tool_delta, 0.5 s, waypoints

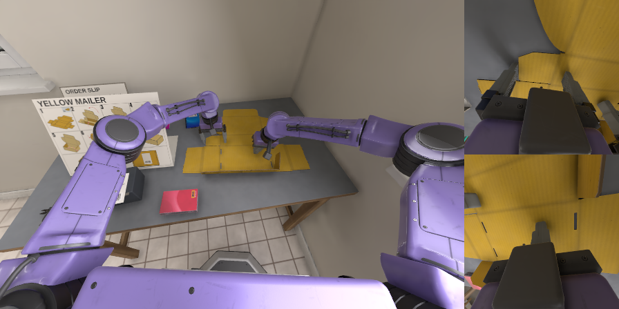R 111 547 459, -23 94 24, 97 22 7, 0. L -85 550 527, 5 100 0, 100 -5 2, 92. Base. Camera 565, 0 78 62, 100 0 0

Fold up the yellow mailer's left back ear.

R498505513499499500501 L502502503499500499499 B500500500
